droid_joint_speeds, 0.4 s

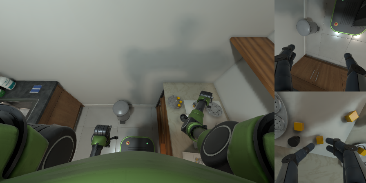R joints 38 18 63 -23 -49 -140, 484 -581 884, -1 3 -100, -38 92 3, 29, tips 0 -24 145, 12 23 147, -12 23 146. L joints -3 -44 125 0 -105 9, 173 231 923, 28 9 -96, -96 -6 -28, 126, tips 0 75 145, 12 -74 147, -12 -74 147. Torso joints 802. Base. Camera 98 0 1791, 50 1 -87, 3 -100 0

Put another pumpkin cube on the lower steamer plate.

[0.00, 0.07, -0.29, -0.09, 0.20, 0.12, 0.77, 0.000, 0.000, 0.000, 0.000, 0.000, 0.000, 0.000, 0.000, 0.000, 0.00, 0.00, 0.00, 0.00, 0.00, 0.00, 0.00, 0.000, 0.000, 0.000, 0.000, 0.000, 0.000, 0.000, 0.000, 0.000, 0.000, 0.000, 0.000, 0.000]
